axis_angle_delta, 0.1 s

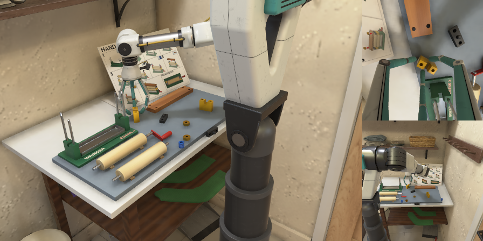R 643 -209 54, 0 0 -100, -77 64 0, 41, tips 0 -27 200, 23 13 199, -23 14 199. Base. Camera -306 624 706, 56 -67 -49, -77 -63 -3

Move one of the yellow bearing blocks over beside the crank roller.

position: 0.0 0.0 -0.3; rotation: -0.34 -0.82 -0.45 0.1; gripper: 4.1; thumb: 0.0 0.0 -0.1; index: 0.0 0.0 0.0; middle: 0.0 0.0 0.0
base: 0.0 0.0 0.0
